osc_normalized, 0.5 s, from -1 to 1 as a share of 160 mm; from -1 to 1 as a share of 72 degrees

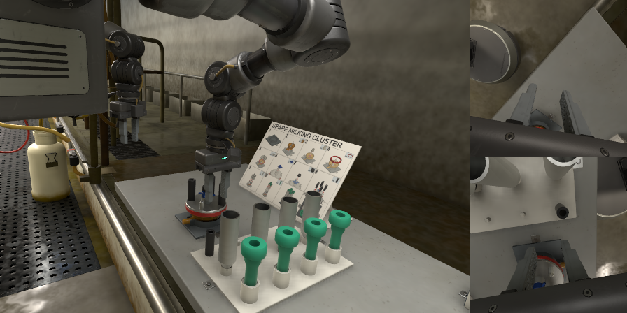R 463 -125 145, 0 1 -100, -95 32 0, 35. L 499 260 214, 0 0 -100, 99 11 0, 35. Base. Camera -111 -530 460, 81 51 -29, 55 -83 7

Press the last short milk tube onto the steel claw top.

[-0.209, -0.104, -0.453, 0.001, 0.001, -0.061, 0.36, 0.000, 0.000, 0.000, 0.000, 0.000, 0.000, 0.36, 0.000, 0.000, 0.000]
